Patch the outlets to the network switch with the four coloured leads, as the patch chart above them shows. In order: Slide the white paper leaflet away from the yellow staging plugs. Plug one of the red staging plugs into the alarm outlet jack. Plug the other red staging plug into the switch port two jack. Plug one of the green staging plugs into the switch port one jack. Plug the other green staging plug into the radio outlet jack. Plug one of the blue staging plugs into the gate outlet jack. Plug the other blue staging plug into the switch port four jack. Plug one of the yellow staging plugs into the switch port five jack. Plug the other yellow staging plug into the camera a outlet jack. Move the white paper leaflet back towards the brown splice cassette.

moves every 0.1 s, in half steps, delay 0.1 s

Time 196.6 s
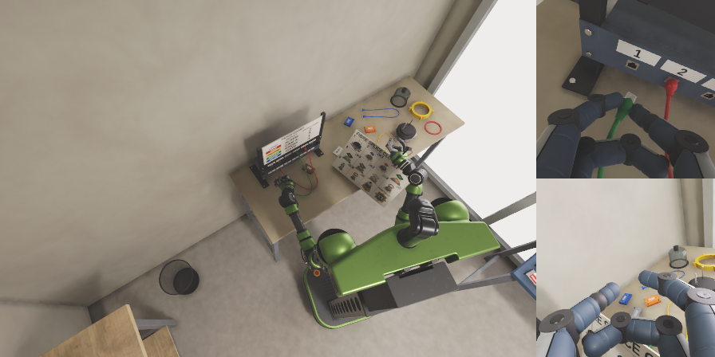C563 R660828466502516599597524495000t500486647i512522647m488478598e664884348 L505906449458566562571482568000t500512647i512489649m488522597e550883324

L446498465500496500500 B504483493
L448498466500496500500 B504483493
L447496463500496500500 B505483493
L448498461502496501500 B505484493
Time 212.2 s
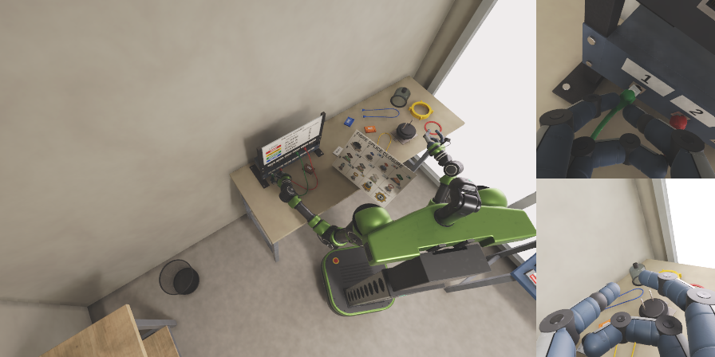C563 R711828478513516598596524484000t500486647i512522647m488478598e703884360 L499908457452568555555474580000t500507645i512487646m488521597e576881350

hold
Lt500492500i500492504
Lt500484499i500485506
Lt500484499i500481507
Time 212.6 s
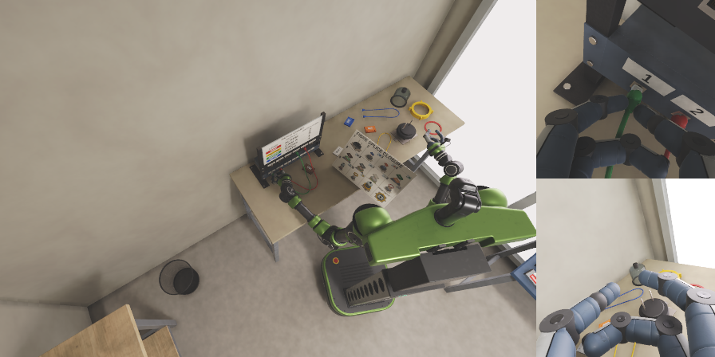C563 R711828477513515598596524484000t500486647i512522647m488478598e703884360 L499908457452568555555474580000t500516646i512493644m488522597e576881350

Lt500489499i500482505
Li500500501
Li500509497
Li500513496
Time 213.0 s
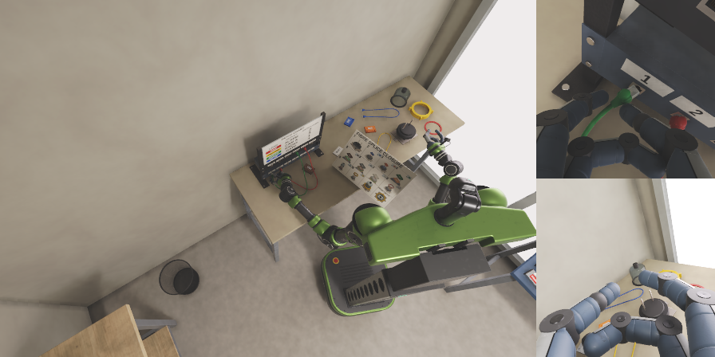C563 R711828478513516598596524484000t500486647i512522647m488478598e703884360 L499908457452568555555474580000t500502645i512474651m488520598e576881350

hold
Li500505498
Li500505498
Li500520490
